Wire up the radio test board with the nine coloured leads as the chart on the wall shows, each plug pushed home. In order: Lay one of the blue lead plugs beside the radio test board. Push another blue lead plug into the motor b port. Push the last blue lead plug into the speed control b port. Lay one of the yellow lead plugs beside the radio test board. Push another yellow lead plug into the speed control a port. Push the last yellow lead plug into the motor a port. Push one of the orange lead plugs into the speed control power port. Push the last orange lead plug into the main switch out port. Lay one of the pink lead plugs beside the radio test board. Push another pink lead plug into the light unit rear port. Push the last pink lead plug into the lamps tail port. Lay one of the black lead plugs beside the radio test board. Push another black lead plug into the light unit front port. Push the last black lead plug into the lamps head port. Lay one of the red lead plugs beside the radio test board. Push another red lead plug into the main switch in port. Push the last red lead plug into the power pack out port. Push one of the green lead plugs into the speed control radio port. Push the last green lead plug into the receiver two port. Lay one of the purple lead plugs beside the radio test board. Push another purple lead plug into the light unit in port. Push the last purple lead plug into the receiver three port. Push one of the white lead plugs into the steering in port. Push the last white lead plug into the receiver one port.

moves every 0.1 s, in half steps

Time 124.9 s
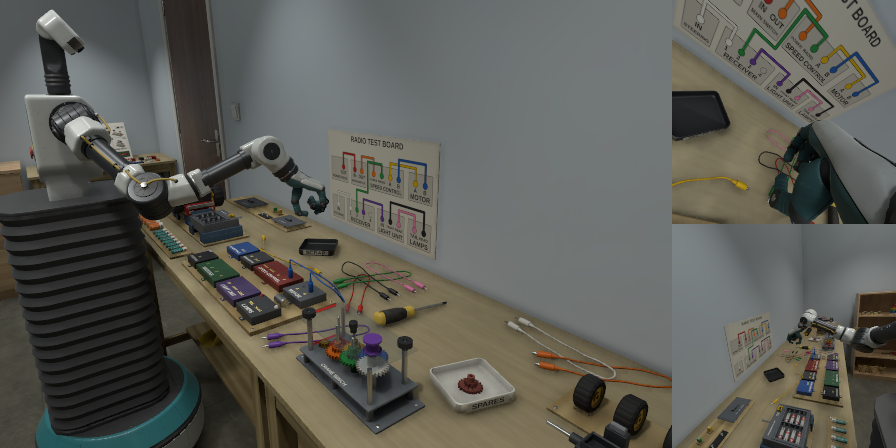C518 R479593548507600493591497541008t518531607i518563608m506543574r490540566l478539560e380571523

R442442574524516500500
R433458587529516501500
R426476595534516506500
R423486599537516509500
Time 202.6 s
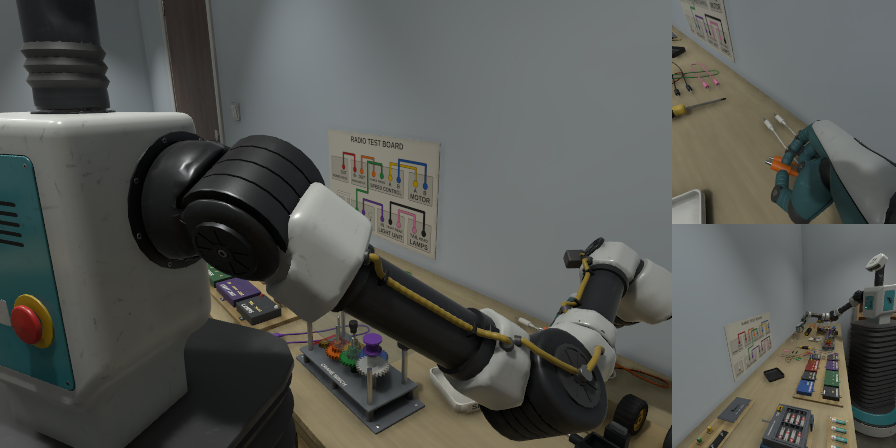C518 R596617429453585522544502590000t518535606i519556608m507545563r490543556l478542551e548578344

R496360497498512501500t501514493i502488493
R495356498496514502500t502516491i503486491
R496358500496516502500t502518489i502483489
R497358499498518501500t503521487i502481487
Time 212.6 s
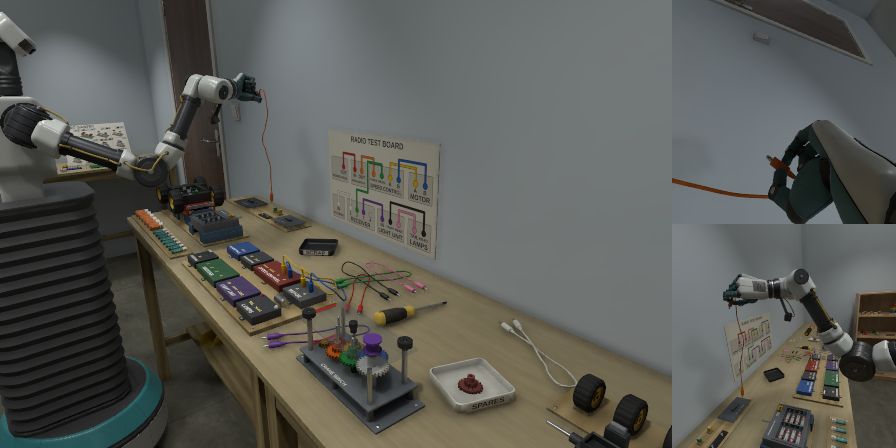C518 R434516653583525550458468585000t522536606i518556609m507546562r489543555l478542550e356567584

B509524495
B507519496
B505514497
B503508497
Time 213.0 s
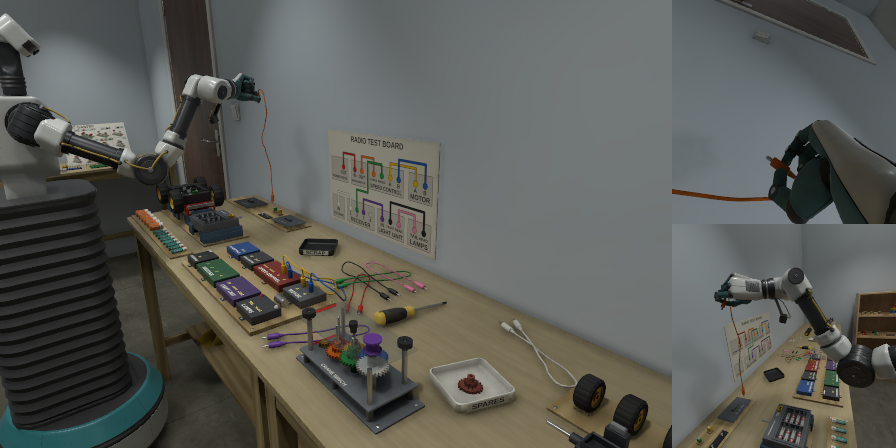C518 R432517659583525549459468585000t521536606i518556609m507546562r489543555l478542550e353567591

B502504499
hold
hold
Rt499511494i503489492
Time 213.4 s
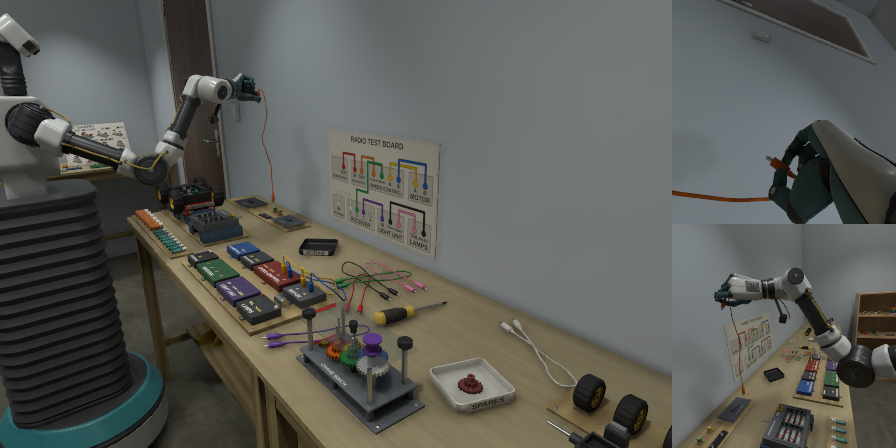C518 R432517659583525549459468585000t521536606i518556609m507546562r489543555l478542550e353567592

hold
hold
hold
hold
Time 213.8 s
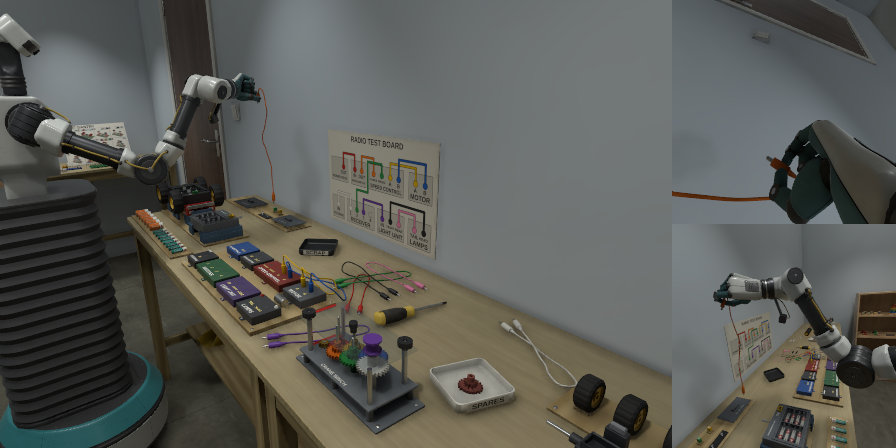C518 R432516659583525549459468585000t521536606i519556608m507546562r489543555l478542550e353567593

R494524492491500504500
R492556484479502512500
R490588474469504519500
R490602469467506523500t499512494i503487492
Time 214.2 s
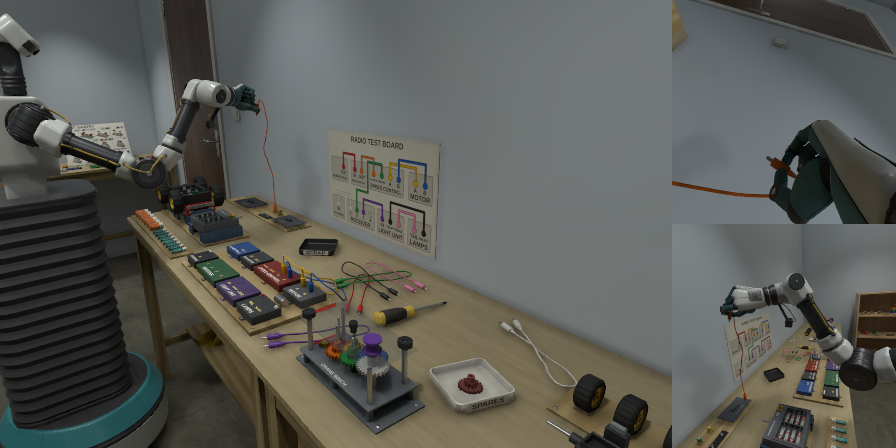C518 R431530655581539543463477590000t520536606i519556608m507546562r489543555l478542550e352569591

R493612457469512528500
R499608447474522530500
R506604435480534527500t500515492i503485490
R512602428483544526500
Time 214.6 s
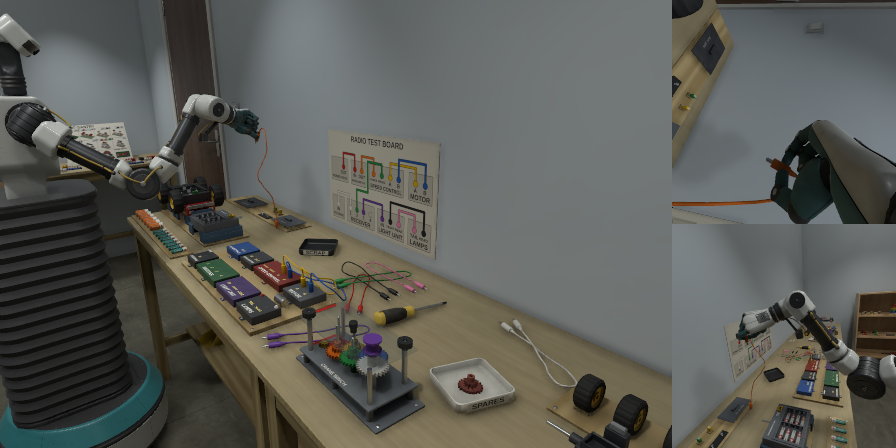C518 R432553643577560521483487598000t519536606i519556608m507546562r489543555l478542550e348577586

R515596420489550523500t501512494i503488492
R518594416492554520500t501514493i503486491
R520590413494554512500t502516491i504484489
R523588409495552507500t502519489i504482487
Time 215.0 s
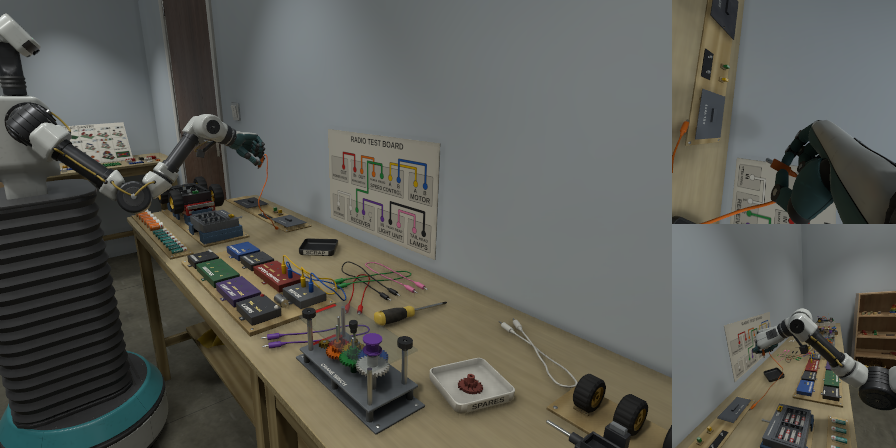C518 R436573625571570491520492598000t519536606i519556608m507546562r489543555l478542550e342585580

R524578411496548500500t502521487i505480485
R522570416496542495500t502523485i505478483
R521570410495540494500t503524484i506477482
R521570401494538492500
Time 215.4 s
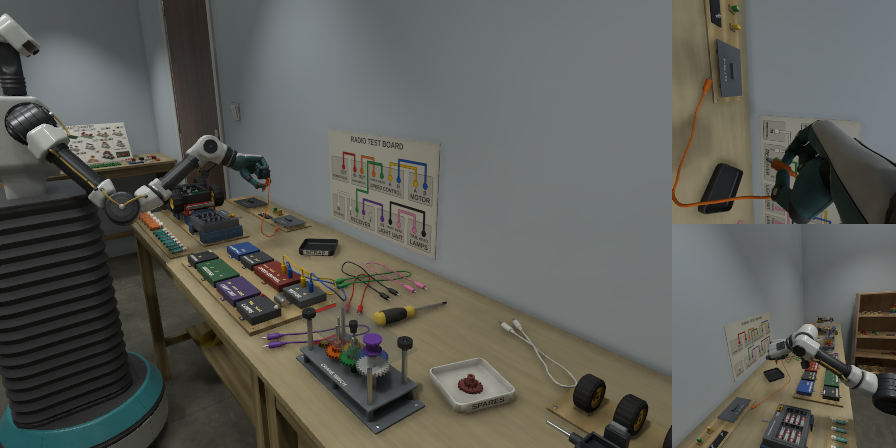C518 R441588605566568468548494588000t519536606i519556608m507546562r489543555l478542550e336592571

R522568389495534489500t502520487i505480485r500501500
R520560384494526487500t502519488i505481486
R517548379492520488500t502521486i505479484
R515536378493514490500t503523484i506477482
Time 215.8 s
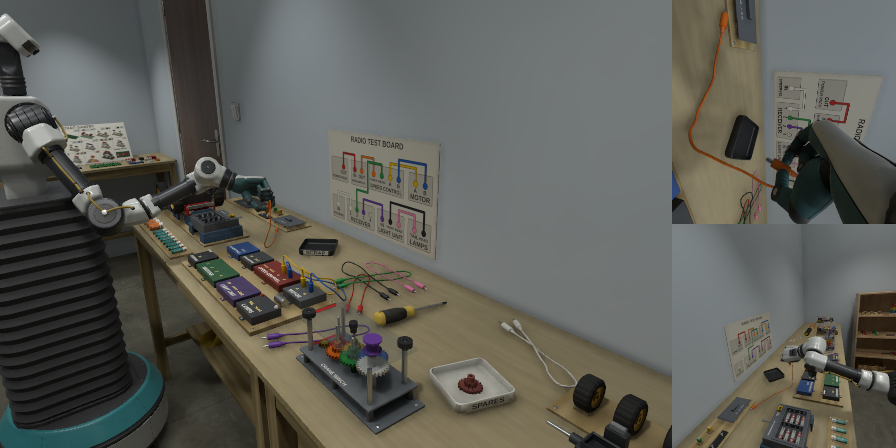C518 R445600581564561454562493578000t519536606i519556608m507546562r490544556l478542550e331593555

R510520382497510493500t502522485i505478483
R506508388t501518489i504482487m500500499r500500499
R506500386499500498500t500514492i503485490r500501498l500501499
R505502380t500510494i502488492r500500499
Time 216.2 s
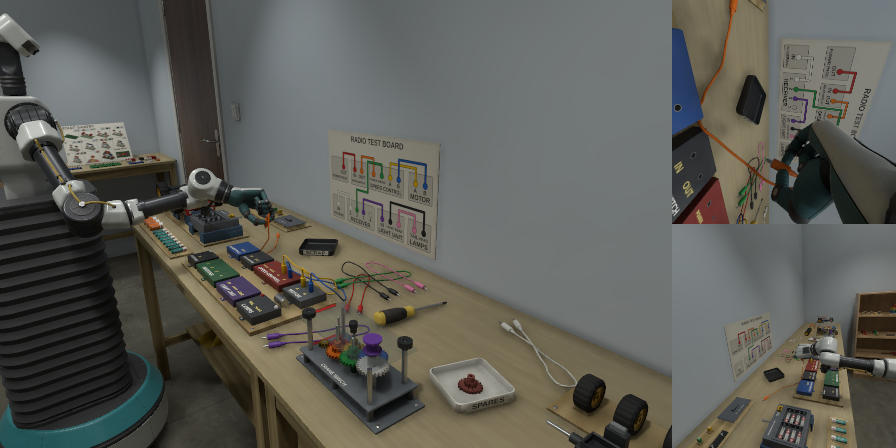C518 R447603558565559452564493577000t518536606i519556608m507546561r490544555l478542550e329585534

R503514390500498500500
R501526413500498500500t501511494m500500501r500500501l500499501
R501534446500498500500
R501538475
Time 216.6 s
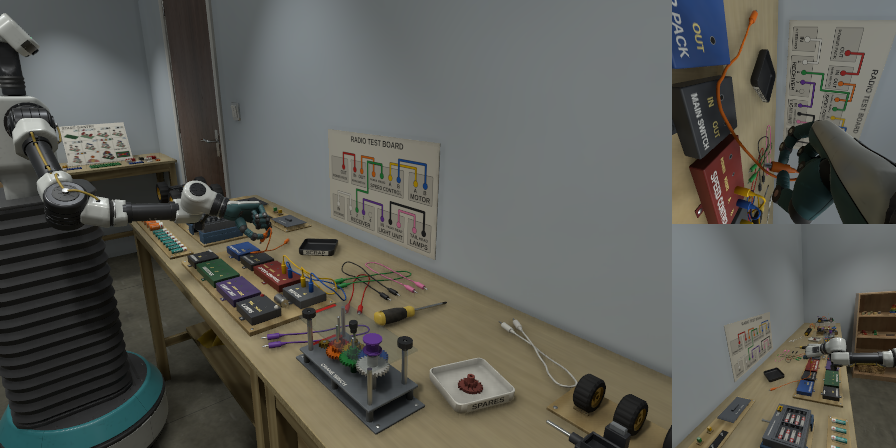C518 R448609542565559453562493578000t517535606i524556608m507546562r490544555l477542550e327575520

R505550493
R510558497
R511546499t503512493r500499500l501500500
R509520500
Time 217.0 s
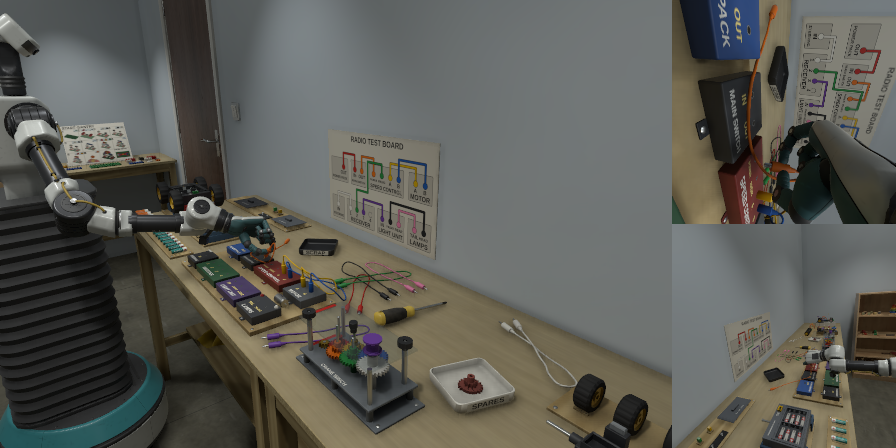C518 R451619541565559453563493578000t517535606i524556608m507546562r490543556l478542550e327582527

R514502498500498500500
R517498499
R513496498
Rt504512493
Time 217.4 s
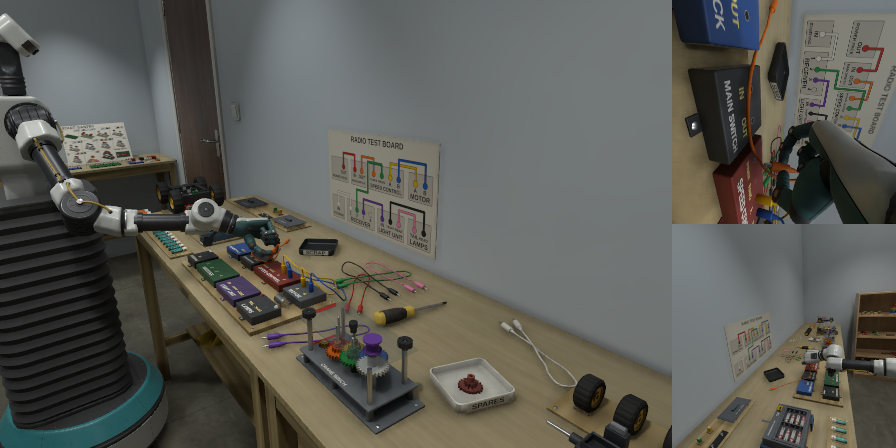C518 R454619541566560454562493578000t517535606i524556608m507546562r490543556l478542550e329583531

hold
hold
hold
hold
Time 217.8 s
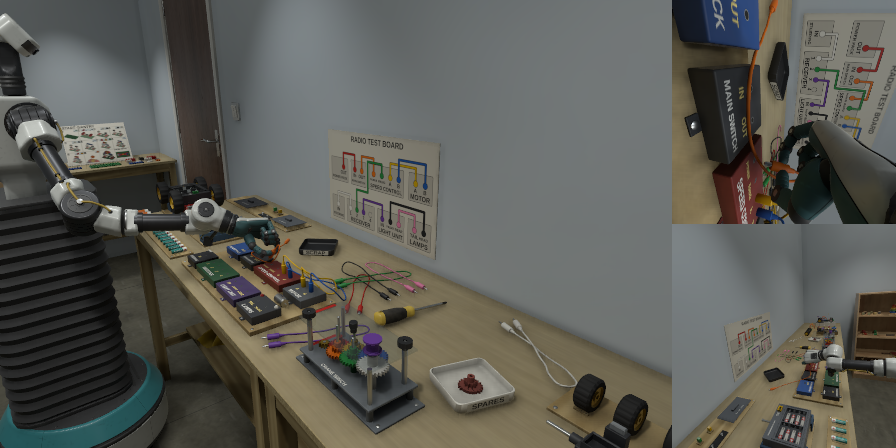C518 R454619541566560454562493578001t518535606i524556608m507546562r490543556l478542550e329583531

R504508500494500492500
R509518500489500487500
R506522504490500489500t504514492i498487492
R502510504
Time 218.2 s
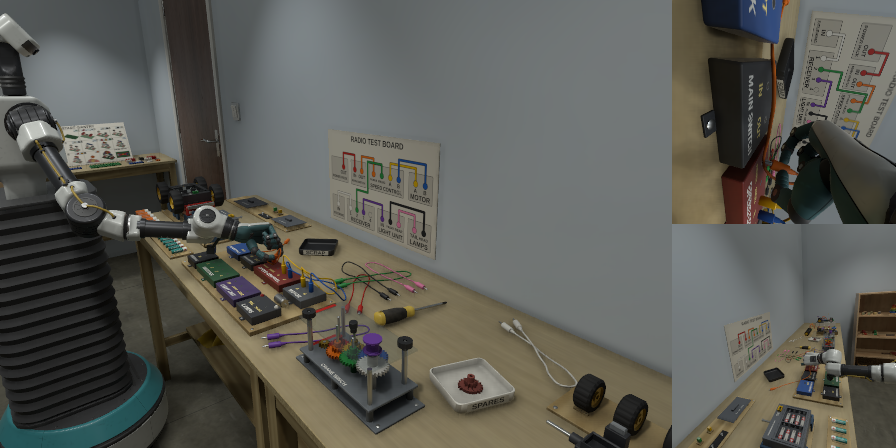C518 R456623541569553451562493579001t519535606i520556608m507546562r490543556l478542550e330586536

Rt504513493i499488493
Rt503512494i502490495
Rt502515492i502488493
Rt502517490i502484489
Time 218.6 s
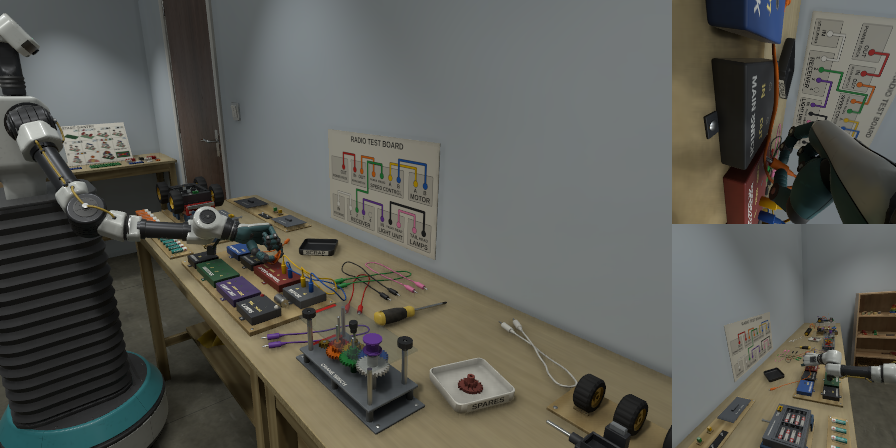C518 R456623541569553451561493579000t521536606i523556609m507546562r490543556l478542550e330586536

Rt502519488i500481485
Rt503521486i502480485
R498498501t503524484i505479485
Rt502525483i505479484m500499500
